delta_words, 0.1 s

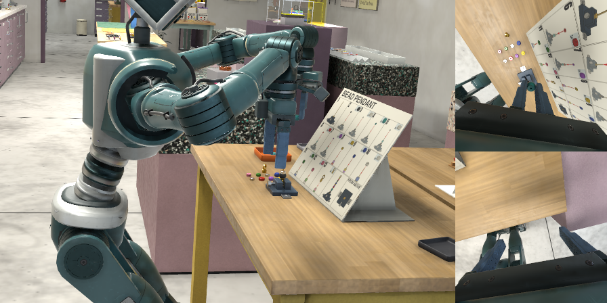R 116 329 1375, -1 100 -1, 14 -1 -99, 110. L 210 329 1871, -1 100 0, 91 0 -41, 17. Base. Camera 1383, 1 23 97, 100 -6 0

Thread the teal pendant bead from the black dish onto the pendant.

R near 1 tipaway 0 L up 1 near 1 tipaway 0 close 4 B493519557
